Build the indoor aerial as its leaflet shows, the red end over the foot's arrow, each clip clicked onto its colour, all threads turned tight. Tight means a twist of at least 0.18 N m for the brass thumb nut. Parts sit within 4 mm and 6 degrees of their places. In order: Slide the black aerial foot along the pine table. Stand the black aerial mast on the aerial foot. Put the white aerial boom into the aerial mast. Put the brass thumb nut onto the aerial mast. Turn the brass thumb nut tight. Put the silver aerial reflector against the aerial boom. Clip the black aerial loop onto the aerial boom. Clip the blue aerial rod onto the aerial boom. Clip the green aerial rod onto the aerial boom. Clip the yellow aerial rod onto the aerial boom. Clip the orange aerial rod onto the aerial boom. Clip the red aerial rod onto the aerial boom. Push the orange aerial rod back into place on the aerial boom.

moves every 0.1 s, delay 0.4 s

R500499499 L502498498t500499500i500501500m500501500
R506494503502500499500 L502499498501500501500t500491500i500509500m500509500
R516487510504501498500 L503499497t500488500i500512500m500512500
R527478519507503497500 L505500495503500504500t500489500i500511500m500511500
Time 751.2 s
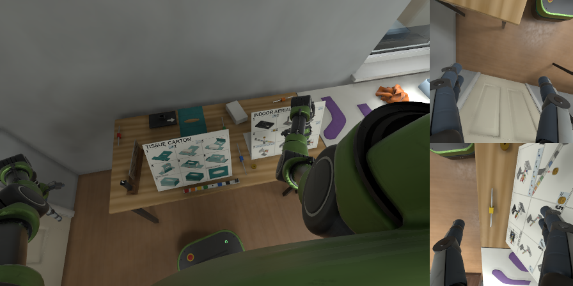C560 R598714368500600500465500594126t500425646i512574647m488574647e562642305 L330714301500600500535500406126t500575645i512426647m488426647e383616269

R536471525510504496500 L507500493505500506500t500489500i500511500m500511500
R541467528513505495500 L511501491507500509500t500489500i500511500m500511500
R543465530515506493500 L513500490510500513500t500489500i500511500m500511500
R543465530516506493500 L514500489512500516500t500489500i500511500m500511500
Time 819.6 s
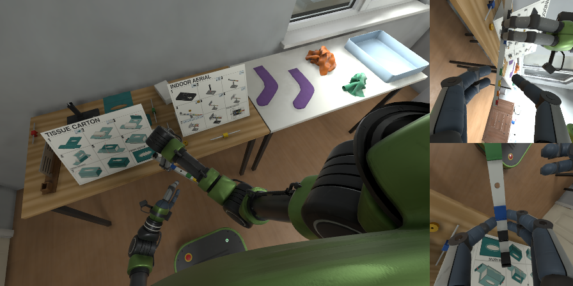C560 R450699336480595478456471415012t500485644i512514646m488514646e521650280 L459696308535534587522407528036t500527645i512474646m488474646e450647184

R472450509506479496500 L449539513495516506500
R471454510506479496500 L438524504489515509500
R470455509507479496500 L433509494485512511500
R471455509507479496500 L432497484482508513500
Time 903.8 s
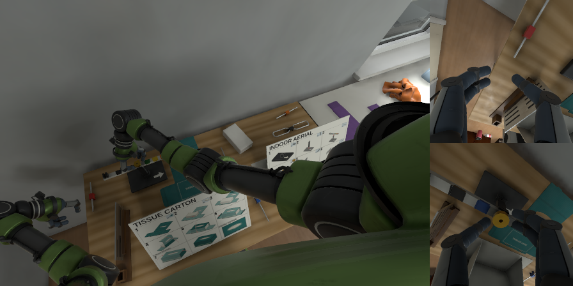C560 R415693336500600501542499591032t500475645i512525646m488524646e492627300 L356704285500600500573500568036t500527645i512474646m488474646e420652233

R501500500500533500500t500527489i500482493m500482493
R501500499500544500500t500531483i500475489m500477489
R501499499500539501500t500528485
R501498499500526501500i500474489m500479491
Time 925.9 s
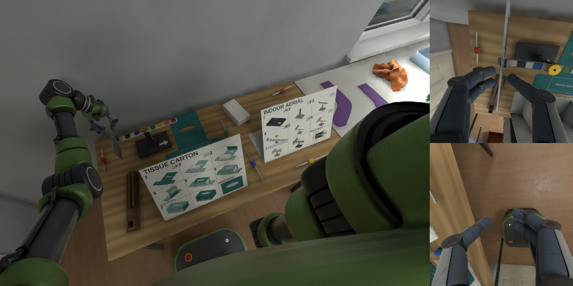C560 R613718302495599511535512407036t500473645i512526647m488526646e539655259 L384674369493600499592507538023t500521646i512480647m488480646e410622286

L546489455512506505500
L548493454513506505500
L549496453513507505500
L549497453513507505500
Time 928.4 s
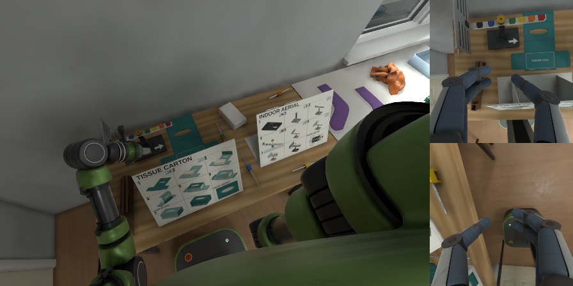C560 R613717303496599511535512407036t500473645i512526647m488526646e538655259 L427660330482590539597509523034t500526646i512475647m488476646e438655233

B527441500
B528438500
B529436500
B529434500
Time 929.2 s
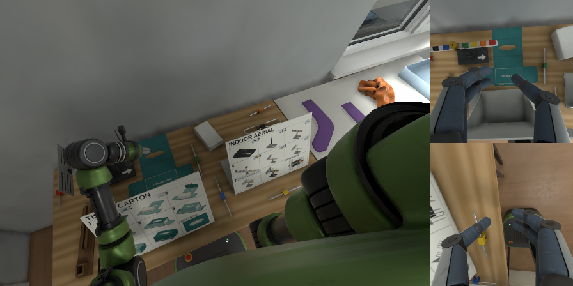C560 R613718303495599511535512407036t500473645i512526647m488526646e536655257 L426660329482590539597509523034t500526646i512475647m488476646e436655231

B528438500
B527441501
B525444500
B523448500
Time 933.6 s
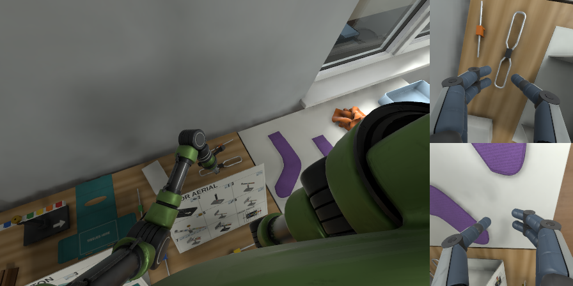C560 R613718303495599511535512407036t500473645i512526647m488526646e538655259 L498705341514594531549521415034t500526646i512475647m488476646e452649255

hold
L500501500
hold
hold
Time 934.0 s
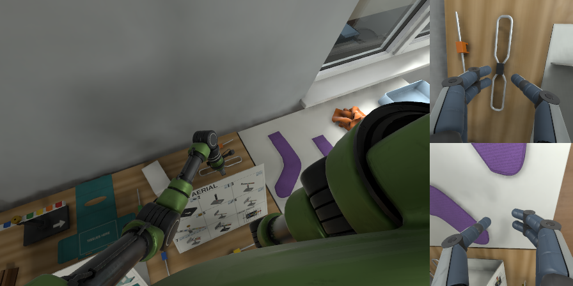C560 R612718302495599511535512407036t500473645i512526647m488526646e538655259 L506718344517595528535520409034t500526646i512475647m488476646e459643265

hold
hold
hold
hold
L498499497
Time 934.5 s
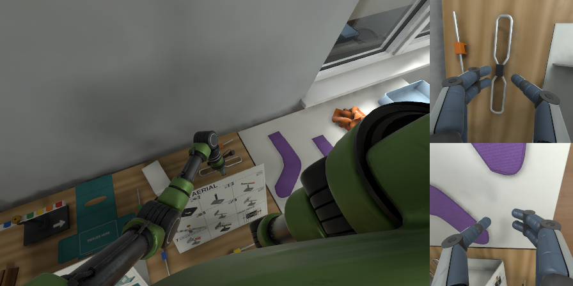C560 R612718302495599511535512407036t500473645i512526647m488526646e538655259 L506719344517594528535521409034t500526646i512475647m488476646e459642267

hold
hold
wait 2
L499507502
L499515504
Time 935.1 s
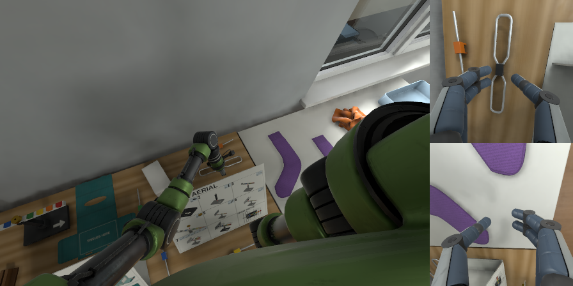C560 R612718302495599511535512407036t500473645i512526647m488526646e538655259 L506719344517594528535521409034t500526646i512475647m488476646e459642266

L499523507
L500527507t500497500i500503500m500503501
L500524506501500501500t500496499i500503499m500502500
L500519504t500498500i500503500m500502500
L500511501
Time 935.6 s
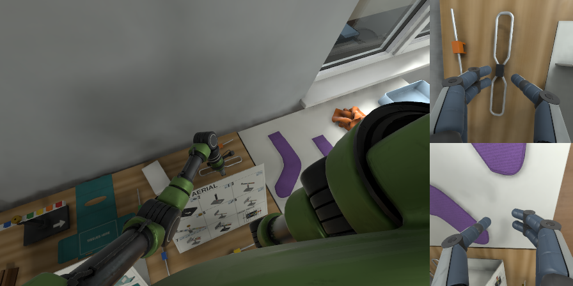C560 R612718303495599511535512407036t500473645i512526647m488526646e538655259 L506721345517595528535520409034t500526646i512475647m488476646e459642268

hold
hold
L500499499t500495500i500504500m500504500
Lt500494500i500505500m500505500
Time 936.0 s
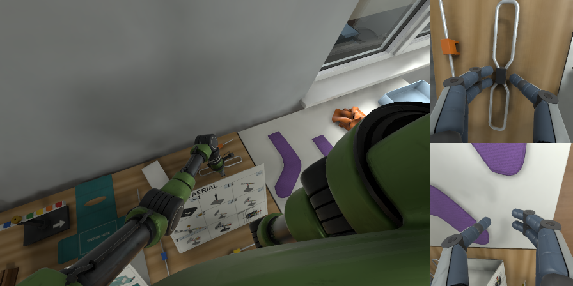C560 R612718302495599511535512407036t500473645i512526647m488526646e538655259 L506729347516595528535521409028t500523646i512478646m488477647e462637273

Lt500494500i500505500m500505500
Lt500495500i500505500m500505500
Lt500499500i500501500m500501500
Lt500496498i500503499m500502499
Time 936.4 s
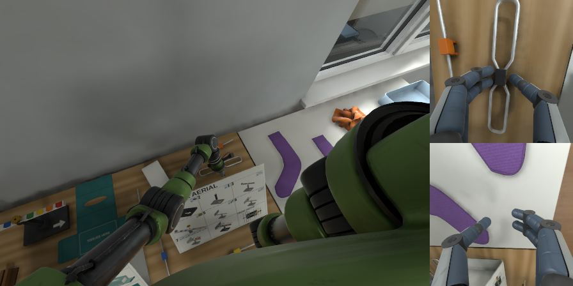C560 R612718302495599511535512407036t500473645i512526647m488526646e538655259 L506730347516594528535521409025t500521646i512480647m488479647e462636275

Lt500493497i500505498m500505498
Lt500491496i500507497m500506497
L499498499m500506498
L499492497
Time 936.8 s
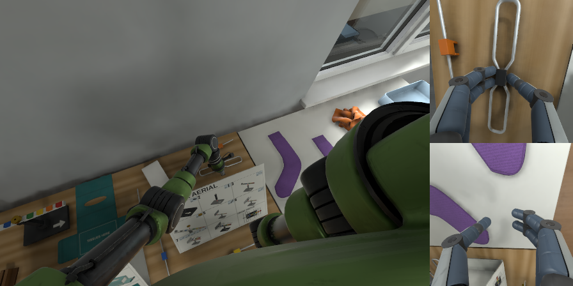C560 R612718302495599511535512407036t500473645i512526647m488526646e538655259 L506730347516594528535521409018t500517646i512483647m488483647e462636275

L498485496
L497482495
L497483495
L498489496
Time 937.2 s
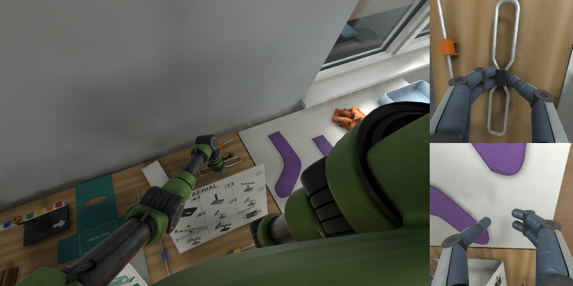C560 R612718302495599511535512407036t500473645i512526647m488526646e538655259 L506730347516594528535521409015t500515645i512484646m488484646e462636275

hold
hold
hold
hold
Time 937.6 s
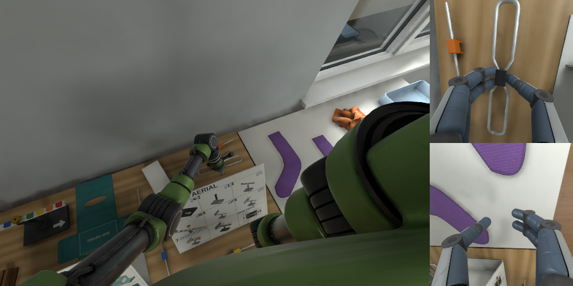C560 R612718302495599511535512407036t500473645i512526647m488526646e538655259 L506725346516594528535521409015t500515645i512484646m488484646e461639271

hold
L494485498500499500500
L486473498500496500500
L470464496500493499500
L454465495500489499500
L441470493500487500500
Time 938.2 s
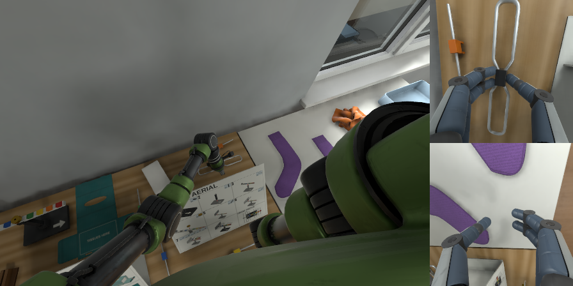C560 R612718302495599511535512407036t500473645i512526647m488526646e538655259 L506724346516594528535521409015t500515645i512484646m488484646e460640270

L434476493500485500500
L432480492500485500500
L433483492500485500500
L439485493500487501500
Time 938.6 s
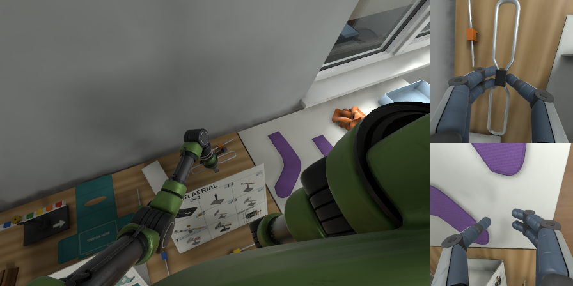C560 R612718302495599511535512407036t500473645i512526647m488526646e538655259 L498715345515594529541521411015t500515645i512484646m488484646e455645263

L448488494500490501500
L464492496
L478495497
L490497498500499500500
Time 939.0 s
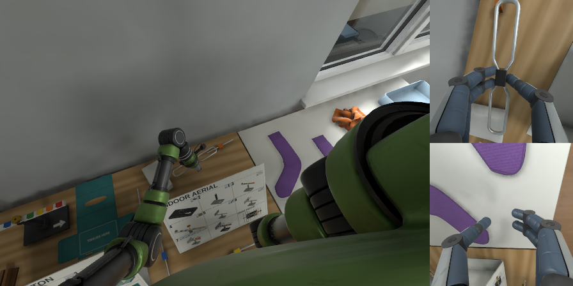C560 R613718302495599511535512407036t500473645i512526647m488526646e538655259 L473707343510594532557521420015t500515645i512484646m488484646e447649255

hold
hold
hold
hold
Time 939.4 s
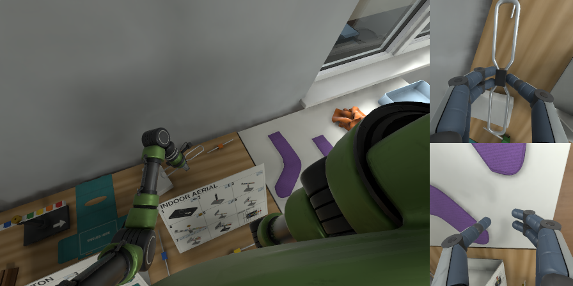C560 R613718303495599511535512407036t500473645i512526647m488526646e538655259 L462704343507594532562521424015t500515645i512484646m488484646e443650252

B497506500
B490515500
B483526500
B477535500
B472544500
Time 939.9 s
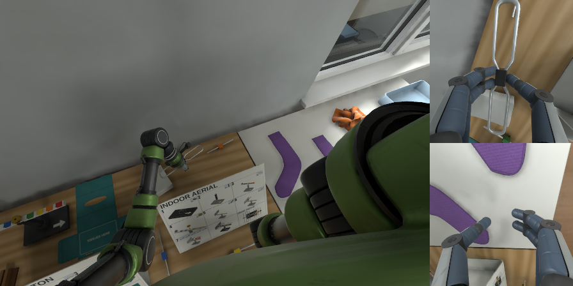C560 R613718302495599511535512407036t500473645i512526647m488526646e538655259 L461704342507594532562521425015t500515645i512484646m488484646e443651252

B468550500
B465554500
B465555500
B465554500
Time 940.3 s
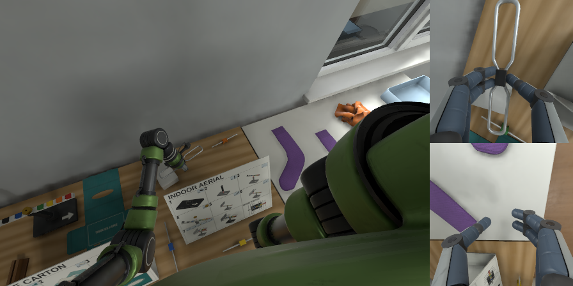C560 R612718301495599511535512407036t500473645i512526647m488526646e536655257 L460704341507595532562521425015t500515645i512484646m488484646e441651249

B467550500
B470545500
B475539500
B481530500
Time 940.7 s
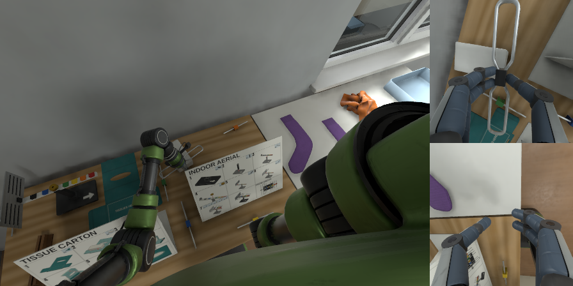C560 R613718303495599511535512407036t500473645i512526647m488526646e540655262 L461704343507594532562521425015t500515645i512484646m488484646e445651255

B488520500
B494509500
hold
hold
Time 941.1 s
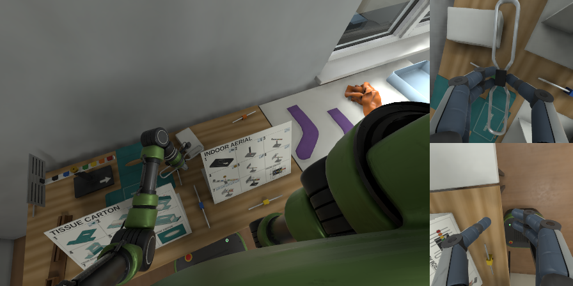C560 R613717303496599511535512407036t500473645i512526647m488526646e540655262 L462704343507594532562521425015t500515645i512484646m488484646e445651255

hold
hold
hold
L483495496502496500500
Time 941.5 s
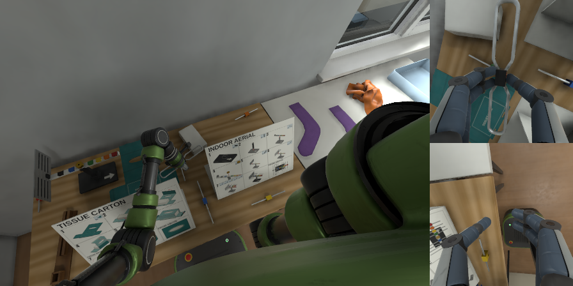C560 R613718303496599511535512407036t500473645i512526647m488526646e539655260 L462704343507594532562521425015t500515645i512484646m488484646e443651252

L467491495504491501500
L450487493506485501500
L441485491507482502500
L436484489507480502500
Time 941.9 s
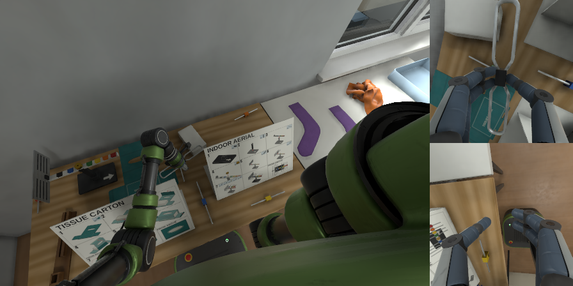C560 R613718302495599511535512407036t500473645i512526647m488526646e538655259 L461704342507594532562521425015t500515645i512484646m488484646e443651252

L434483487506480502500
L433483485506479502500
L434484484505479503500
L434484484505478503500
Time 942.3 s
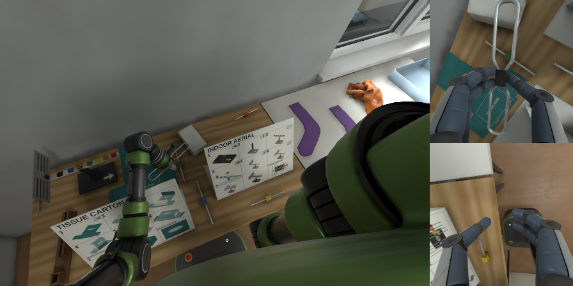C560 R613718302495599511535512407036t500473645i512526647m488526646e538655259 L445700341500592539573526437015t500515645i512484646m488484646e440652246

L434484485505478503500
L434484487504478503500
L434484488504479503500
L433485490503479503500t500493498i500507497m500506498
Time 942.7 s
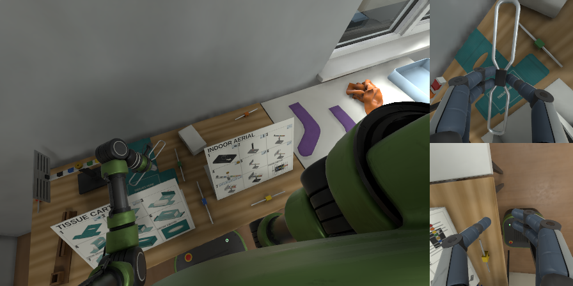C560 R613718303495599511535512407036t500473645i512526647m488526646e538655259 L423695337489589543585531458015t500515645i512484646m488484646e438654239

L432485492503480503500
L432485495502481502500
L432485497501481502500
L432486498501482501500
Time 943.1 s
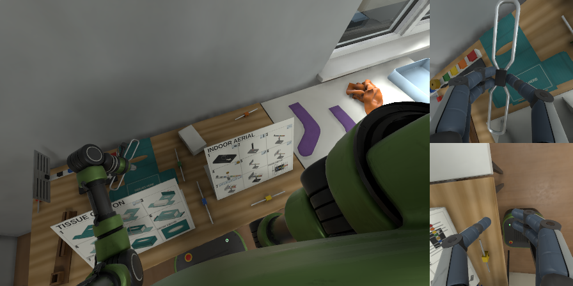C560 R613718303495599511535512407036t500473645i512526647m488526646e538655259 L404690334477587543591534478015t500515645i512484646m488484646e435654237

L432486498501482501500
L432486498500483501500
L432486497499483501500
L432487496499484500500
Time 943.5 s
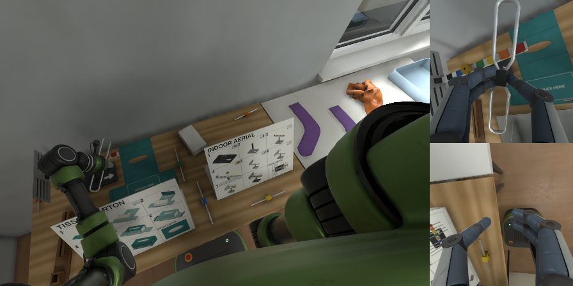C560 R613718303495599511535512407036t500473645i512526647m488526646e538655259 L378685332465586538593537503015t500516645i512485645m488484646e430653241

L432490494498485499500
L436499490496485496500
L443510486493486493500
L462522485493489493500
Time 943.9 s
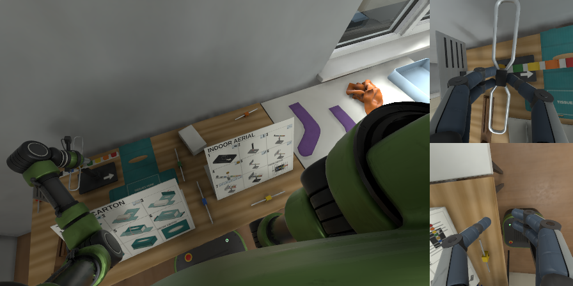C560 R613718303495599511535512407036t500473645i512526647m488526646e539655259 L355681332458585531590537521015t500516645i512485645m488484646e420649248

L482529487494494494500
L496524491496497496500
L501515495i500506499m500505499
hold
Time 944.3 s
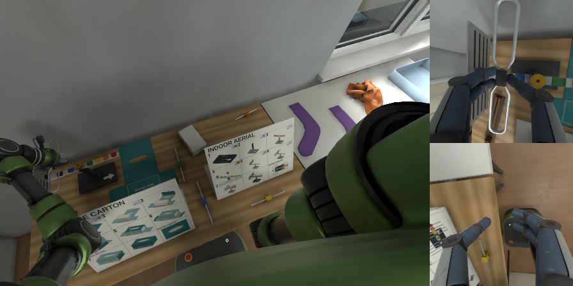C560 R613718302495599511535512407036t500473645i512526647m488526646e539655259 L335682329458589519588534534015t500516645i512485645m488484646e407642255

hold
hold
hold
hold
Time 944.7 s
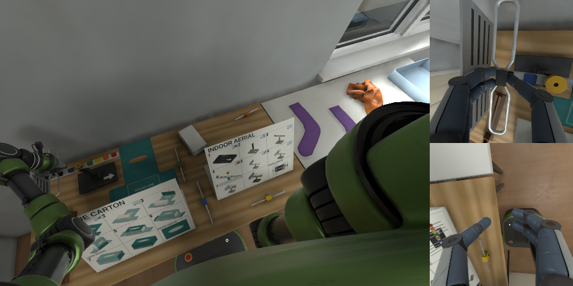C560 R613718302495599511535512407036t500473645i512526647m488526646e539655259 L332689326462592513588532536015t500516645i512484646m488484646e403640256

L501499499
L503499500
hold
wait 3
L501503499501500496500
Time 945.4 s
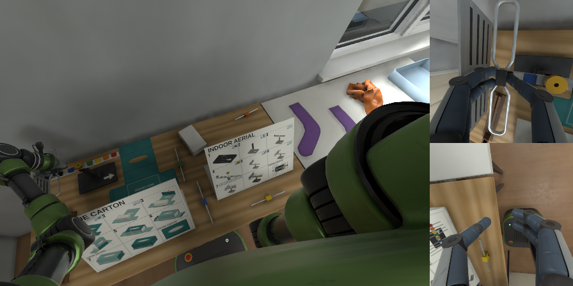C560 R613718302495599511535512407036t500473645i512526647m488526646e539655259 L332690326462592513588532536015t500516645i512484646m488484646e403640256

L502507498501501493500
L502511498
L502511498501500496500
L502509499
hold
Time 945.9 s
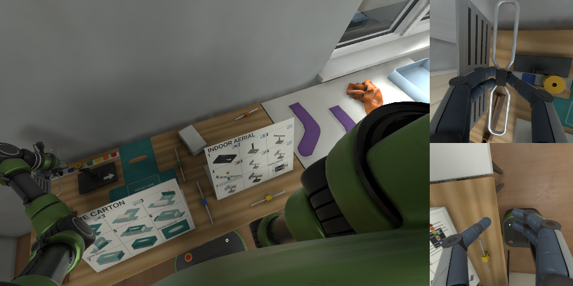C560 R613718302495599511535512407036t500473645i512526647m488526646e539655259 L333690327462592513588532536015t500516645i512484646m488484646e403640256

hold
hold
hold
L500501499
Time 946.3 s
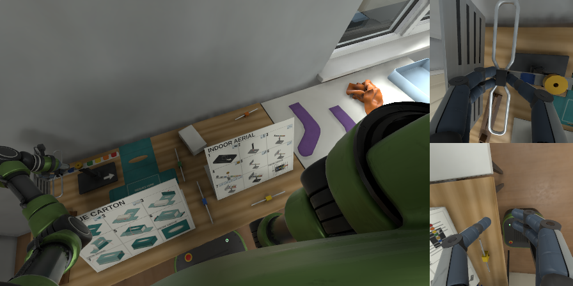C560 R613718302495599511535512407036t500473645i512526647m488526646e539655259 L333694326468594514590525536015t500516645i512484646m488484646e401639256

L499501499t500495498i500505498m500504498
Lt500498499i500502499m500501499
Lt500501500i500499500m500499500
Lt500502500i500498500m500498500
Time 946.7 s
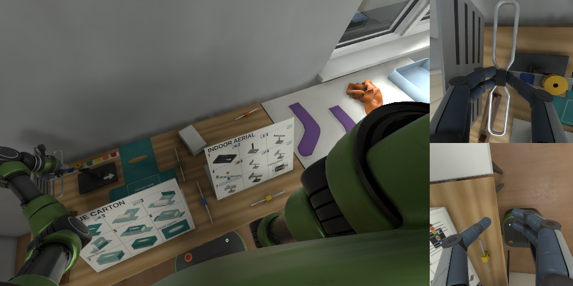C560 R613718303495599511535512407036t500473645i512526647m488526646e539655259 L333694326468594514590525536014t500515645i512484646m488484646e401639256

Lt500504500i500497500m500497500
hold
L500500499
L500496499497499495500t500504501m500500501
L500492500495498490500m500501500
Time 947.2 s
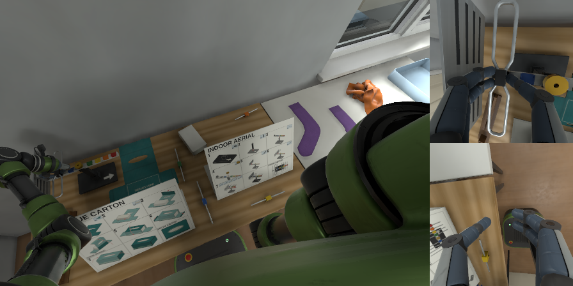C560 R613718303495599511535512407036t500473645i512526647m488526646e539655259 L333694326468594514590525536017t500516645i512482647m488482646e401639257

L500488500493498486500t500504502m500501500
L500486501492497484500t500502501
L503488502491497483500m500499500
L506491504491497484500
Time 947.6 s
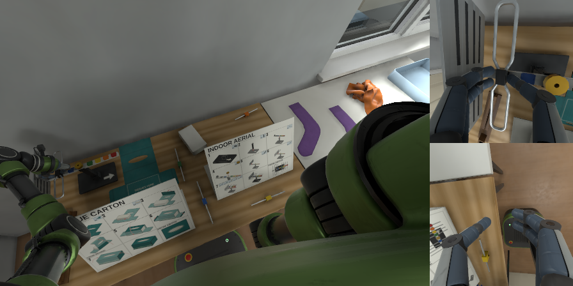C560 R613718303495599511535512407036t500473645i512526647m488526646e539655259 L333694326471595512590523536022t500519645i512480647m488480647e400638257

L509496505494498489500
L511501506497499494500
L508506503
L504508501
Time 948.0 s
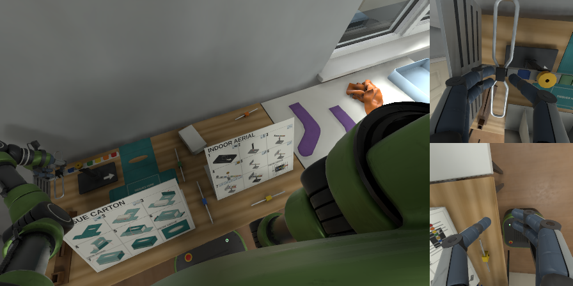C560 R613718302495599511535512407036t500473645i512526647m488526646e539655259 L333691326485599504592512537024t500521646i512480647m488481646e392630263

L500510499
L498513498
L497516497
L496519497m500499502
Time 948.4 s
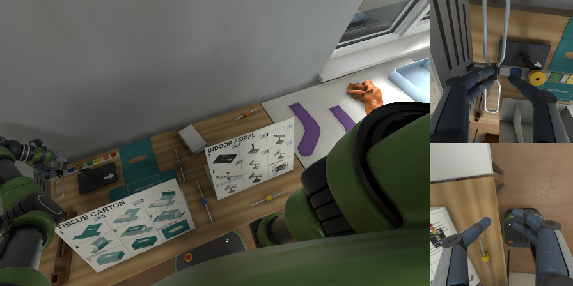C560 R613718302495599511535512407036t500473645i512526647m488526646e539655259 L337691328495600498592505538025t500521646i512480646m488480646e389624267

L497519497i500498502m500498502
L498520497i500496503m500496503
Li500494504m500494504
Li500492505m500492506
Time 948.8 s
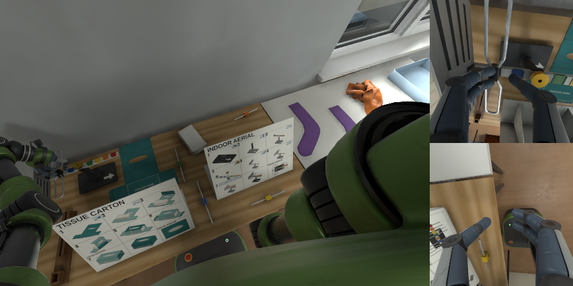C560 R612718303495599511535512407036t500473645i512526647m488526646e538655260 L334692329494600498592506538022t500521646i512482645m488482644e387623269

Li500490506m500490506
L501519498i500489506m500489507
Li500487507m500487507
Li500486507m500486507
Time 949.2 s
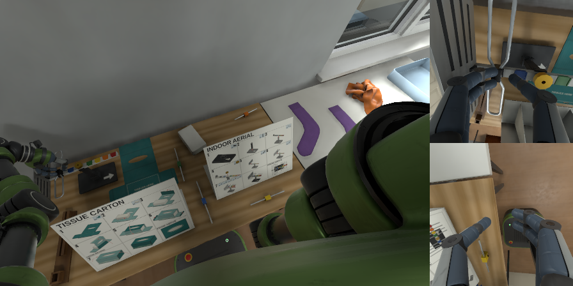C560 R612718303495599511535512407036t500473645i512526647m488526646e537655260 L333693329493600498592507538019t500521646i512486643m488486643e384621270

L502517499i500484506m500485507
L504512499i500483506m500484507
L506505500i500483506m500483507
L507500501i500483505m500483506
L506497500i500484504m500484505
